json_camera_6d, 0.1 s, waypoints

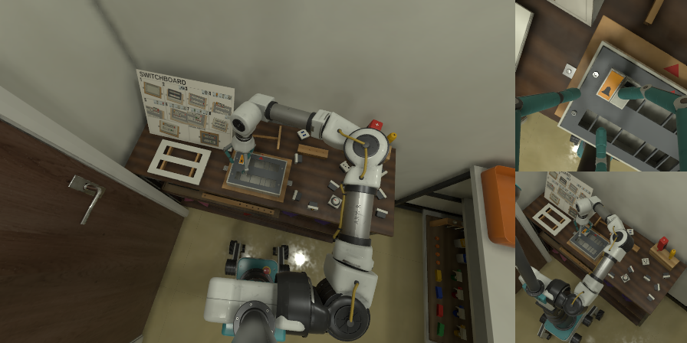R -71 -33 949, -11 46 88, 96 26 -1, 60, tips 0 -38 200, 31 15 197, -33 19 199. Base. Camera 953, 0 -36 -93
{"arm": {"position": [-0.071, -0.033, 0.949], "rotation": [0.240, -0.848, 0.472, 0.964, 0.265, -0.014], "gripper": 0.060, "thumb": [0.000, -0.038, 0.200], "index": [0.031, 0.015, 0.197], "middle": [-0.033, 0.019, 0.199]}, "base": [0.000, 0.000, 0.000]}

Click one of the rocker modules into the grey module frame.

{"arm": {"position": [-0.072, -0.039, 0.928], "rotation": [0.237, -0.839, 0.490, 0.964, 0.266, -0.009], "gripper": 0.066, "thumb": [0.000, -0.038, 0.200], "index": [0.035, 0.024, 0.202], "middle": [-0.033, 0.019, 0.200]}, "base": [0.000, 0.000, 0.000]}
